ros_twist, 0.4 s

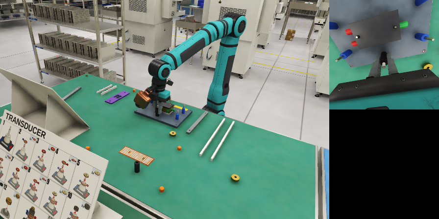R 433 -317 848, 0 0 -100, 35 94 0, 18. Camera 1453 -149 1460, -86 -11 -50, -16 99 6

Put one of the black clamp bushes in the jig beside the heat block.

twist: {linear: {x: -0.001, y: 0.002, z: -0.001}, angular: {x: 0.00, y: 0.00, z: 0.00}}
gripper: {position: 0.033}
